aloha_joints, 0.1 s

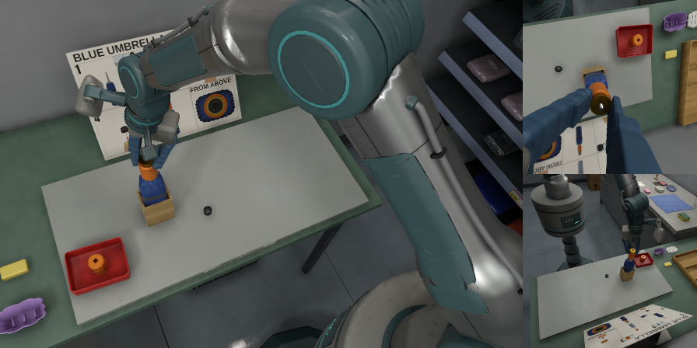R joints -7 46 91 13 34 43, 671 105 283, 14 14 -98, 71 68 20, 27. Torso joints 398. Base. Camera 219 310 1015, 30 -43 -85, -69 -71 12
[-0.116, 0.809, 1.582, 0.219, 0.600, 0.749, 0.30, 0.398, 0.000, 0.000, 0.000]

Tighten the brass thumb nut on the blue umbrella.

[-0.146, 0.797, 1.608, 0.051, 0.539, 1.372, 0.01, 0.398, 0.000, 0.000, 0.000]
